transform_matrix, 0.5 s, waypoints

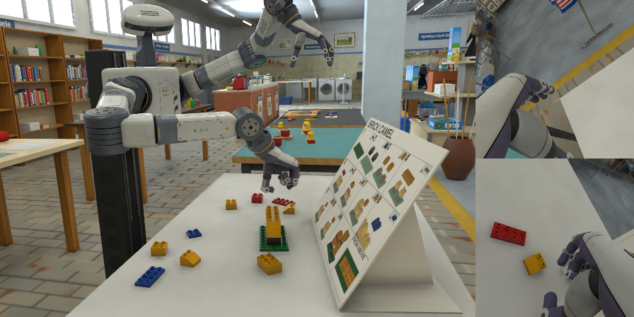R 571 -310 70, 0 -1 -100, 76 65 -1, 25, tips 16 20 106, 16 75 108, 6 44 74, -10 40 66, -21 39 59. L 629 -11 409, 0 0 -100, -100 0 0, 96, tips 15 12 123, 21 -106 124, 4 -106 125, -13 -107 122, -28 -104 102. Base. Camera 715 -1287 383, -25 94 -22, 97 25 -4
right matrix: -0.653 0.757 0.000 0.571 0.757 0.653 -0.007 -0.310 -0.005 -0.005 -1.000 0.070; gripper: 0.025; thumb: 0.016 0.020 0.106; index: 0.016 0.075 0.108; middle: 0.006 0.044 0.074; ring: -0.010 0.040 0.066; little: -0.021 0.039 0.059
left matrix: 0.001 -1.000 0.000 0.629 -1.000 -0.001 0.000 -0.011 0.000 0.000 -1.000 0.409; gripper: 0.096; thumb: 0.015 0.012 0.123; index: 0.021 -0.106 0.124; middle: 0.004 -0.106 0.125; ring: -0.013 -0.107 0.122; little: -0.028 -0.104 0.102
base: 0.000 0.000 0.000

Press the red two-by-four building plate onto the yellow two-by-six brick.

right matrix: -0.865 0.502 -0.003 0.567 0.502 0.865 -0.005 -0.214 0.000 -0.005 -1.000 0.052; thumb: 0.016 0.019 0.106; index: 0.016 0.075 0.107; ring: -0.010 0.040 0.067; little: -0.021 0.039 0.060
left matrix: 0.000 -1.000 0.000 0.629 -1.000 0.000 0.000 -0.011 0.000 0.000 -1.000 0.408
